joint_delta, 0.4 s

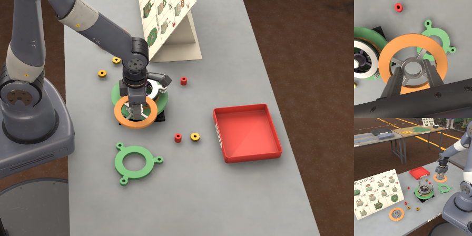R joints 22 18 116 1 46 -5, 344 -115 974, 1 0 -100, -31 -95 -1, 42. Torso joints 541. Base. Camera -95 -1137 2277, 31 56 -77, 90 -44 5

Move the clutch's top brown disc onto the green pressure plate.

R609619529494352395490 B500500500
